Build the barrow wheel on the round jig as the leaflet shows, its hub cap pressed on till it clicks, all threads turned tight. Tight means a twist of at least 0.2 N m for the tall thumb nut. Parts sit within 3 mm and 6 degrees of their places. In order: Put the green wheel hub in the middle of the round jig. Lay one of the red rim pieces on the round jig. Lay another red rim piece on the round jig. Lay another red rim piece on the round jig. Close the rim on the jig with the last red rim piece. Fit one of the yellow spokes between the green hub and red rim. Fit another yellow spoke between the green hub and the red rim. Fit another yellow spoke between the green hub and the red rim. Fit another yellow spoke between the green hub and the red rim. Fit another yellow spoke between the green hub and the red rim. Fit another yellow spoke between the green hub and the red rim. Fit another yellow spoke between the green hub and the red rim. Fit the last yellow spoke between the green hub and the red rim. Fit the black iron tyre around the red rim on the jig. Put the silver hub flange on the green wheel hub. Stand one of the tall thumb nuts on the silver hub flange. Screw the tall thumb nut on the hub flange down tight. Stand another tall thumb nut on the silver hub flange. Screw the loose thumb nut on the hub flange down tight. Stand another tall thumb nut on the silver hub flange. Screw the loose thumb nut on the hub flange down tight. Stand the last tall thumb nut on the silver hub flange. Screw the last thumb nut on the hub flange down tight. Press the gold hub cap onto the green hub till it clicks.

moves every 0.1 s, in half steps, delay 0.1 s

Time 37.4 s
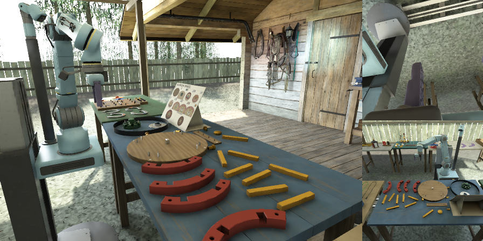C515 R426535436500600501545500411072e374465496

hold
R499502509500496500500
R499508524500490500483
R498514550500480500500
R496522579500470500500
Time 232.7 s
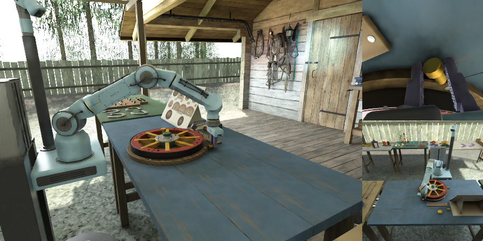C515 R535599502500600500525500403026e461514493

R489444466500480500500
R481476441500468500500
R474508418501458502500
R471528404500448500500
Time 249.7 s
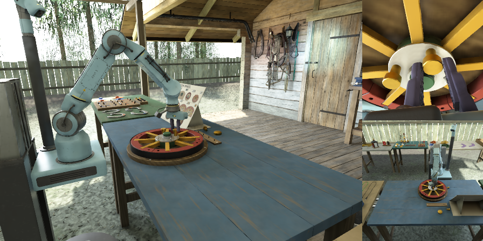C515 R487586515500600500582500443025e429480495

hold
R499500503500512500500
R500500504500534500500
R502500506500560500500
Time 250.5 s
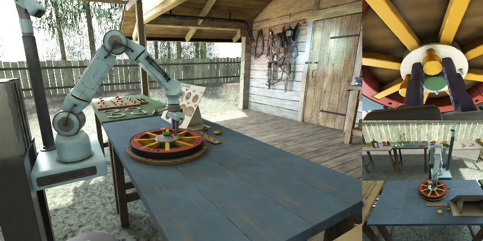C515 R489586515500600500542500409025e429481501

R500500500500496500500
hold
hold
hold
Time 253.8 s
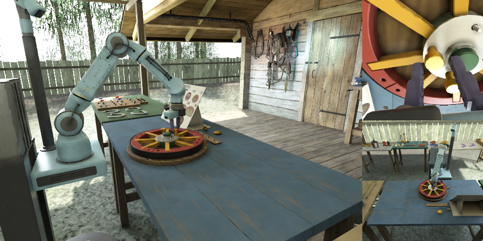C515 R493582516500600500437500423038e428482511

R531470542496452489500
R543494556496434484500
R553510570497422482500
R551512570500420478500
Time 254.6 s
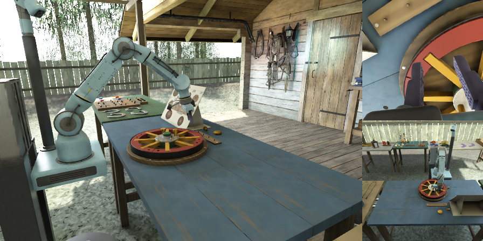C515 R512581543521597514535506407038e438489509

R549514577516418485500
R549514576519418488500
R543512573521420492500
R541512568521426494500
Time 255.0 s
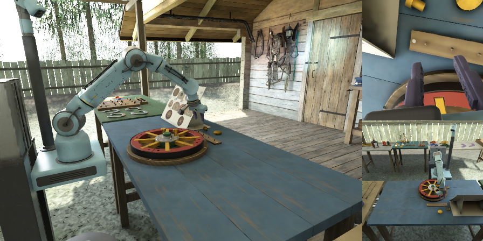C515 R521583558516592535579509440038e450500503

R535514562520434496500
R531524552516442498500
R521526537513458499500
R509524518507478502500
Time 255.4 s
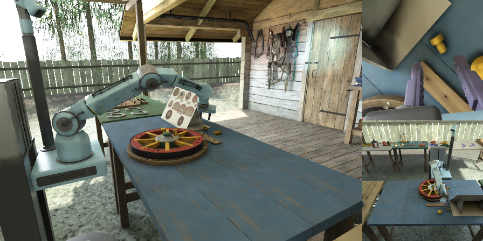C515 R529586572496586551599511488038e463522503

R502516506
hold
hold
hold
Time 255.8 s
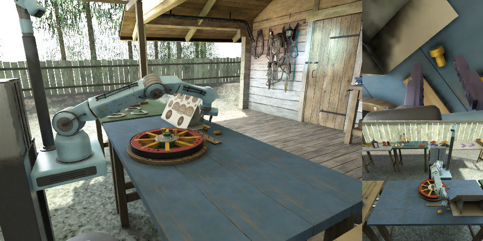C515 R530590574491584553599512498038e466529506

R503510501
R501520504500498500500
R503534507
R504542509
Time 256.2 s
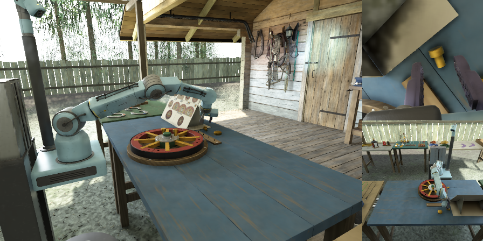C515 R530592574490584553599512499038e467531506

R502546510
R500538511
R499526509
R500520506499498498462
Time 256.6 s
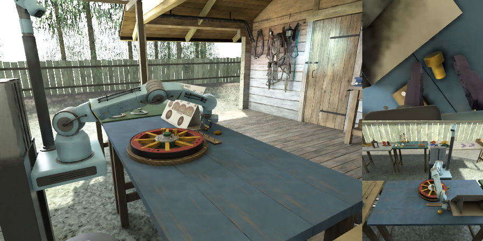C515 R531601576490584553599512499038e468537508

hold
R500504500500500500500
hold
hold
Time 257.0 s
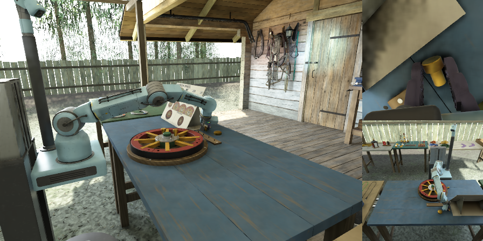C515 R531604577490584553599512500026e468539509

hold
R500498500
R500482500
R500464496
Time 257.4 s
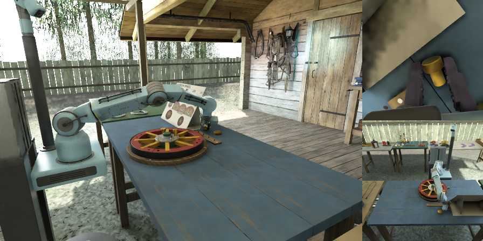C515 R531604577490584553599512500026e468539509

R501446480502502499500
R503440458501506497500
R505454425501508497500
R506476399501510497500
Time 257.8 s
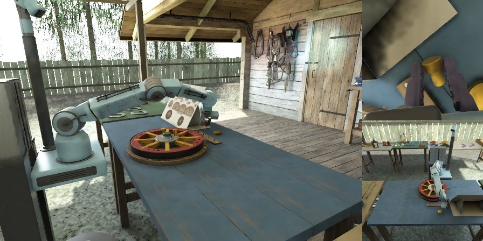C515 R531593573492584553599511497026e467531505

R507492386500512496500
R505494380499514496500
R506496377499514496500
R509498380500512496500
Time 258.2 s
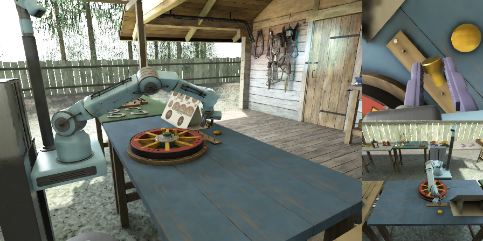C515 R532590549500584554599508488026e464520486

R509498379500514496500
R507496381499514496500
R507496381499512496500
R507496381499512496500
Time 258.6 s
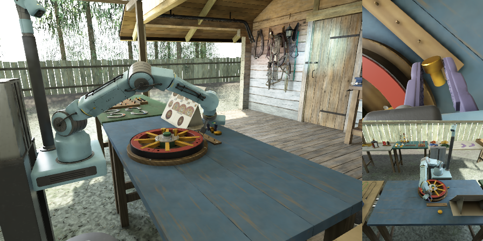C515 R535589519509584553597504477026e458515466

R506498382499514496500
R505502386499512496500
R505518414499510496500
R505536442499506498500
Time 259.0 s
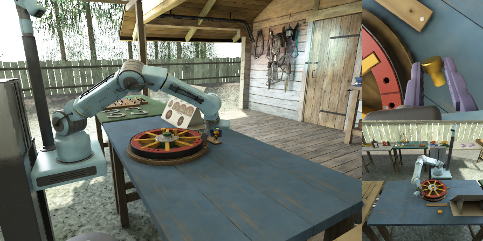C515 R536589496516584551595502468026e454514456

R502554471
R502562489500502500500
R500550500
R498530501
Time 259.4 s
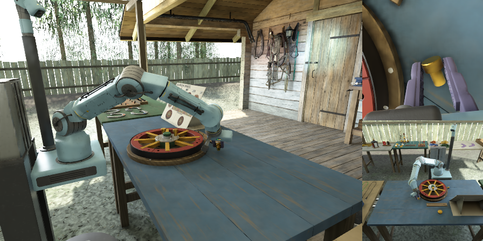C515 R537601488518584551594501465026e456522450

R498514501
hold
hold
R500500500500500500511
